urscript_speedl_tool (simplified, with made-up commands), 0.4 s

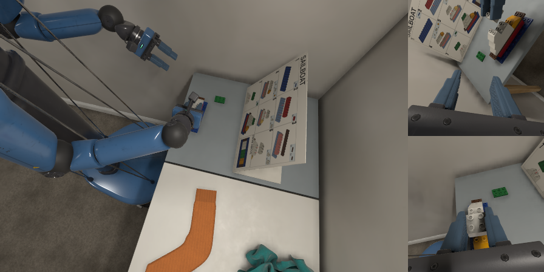R -5 626 401, 24 56 79, 96 0 -29, 31. L -103 562 553, 80 56 -22, -60 79 -14, 50. Base. Camera 1512, 4 91 40, 100 -5 0

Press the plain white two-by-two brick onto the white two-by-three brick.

right: speedl(in_tool([0.012, -0.009, 0.024, -0.03, -0.02, 0.02]), a=5)
right: rq_move(254)
left: speedl(in_tool([0.000, 0.000, 0.000, 0.00, 0.00, 0.00]), a=5)
left: rq_move(121)
set_base([0.000, 0.000, 0.000])
